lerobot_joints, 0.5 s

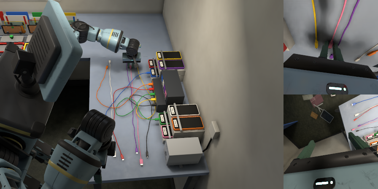R joints 148 48 -83 103 -60 114 -118, 420 -249 382, 0 0 -100, 0 100 0, 110. L joints 92 79 -78 83 72 -82 108, 442 632 14, -5 26 -97, -98 -19 0, 17. Torso joints 406. Base. Camera 523 -656 1184, 1 67 -74, 100 7 7
{"right_j1.pos": 148.5, "right_j2.pos": 48.1, "right_j3.pos": -82.5, "right_j4.pos": 102.5, "right_j5.pos": -60.4, "right_j6.pos": 114.1, "right_j7.pos": -117.7, "right_grip.pos": 100, "left_j1.pos": 92.1, "left_j2.pos": 78.6, "left_j3.pos": -78.2, "left_j4.pos": 83.3, "left_j5.pos": 71.9, "left_j6.pos": -81.8, "left_j7.pos": 108.0, "left_grip.pos": 15, "t1.pos": 406.3, "forward.pos": 0.0, "left.pos": 0.0, "turn_left.pos": 0.0}

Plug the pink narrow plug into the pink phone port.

{"right_j1.pos": 148.5, "right_j2.pos": 48.2, "right_j3.pos": -82.5, "right_j4.pos": 102.6, "right_j5.pos": -60.3, "right_j6.pos": 114.1, "right_j7.pos": -117.7, "right_grip.pos": 100, "left_j1.pos": 93.5, "left_j2.pos": 79.5, "left_j3.pos": -76.8, "left_j4.pos": 85.8, "left_j5.pos": 71.8, "left_j6.pos": -84.4, "left_j7.pos": 107.4, "left_grip.pos": 0, "t1.pos": 406.2, "forward.pos": 0.2, "left.pos": 0.0, "turn_left.pos": 0.0}
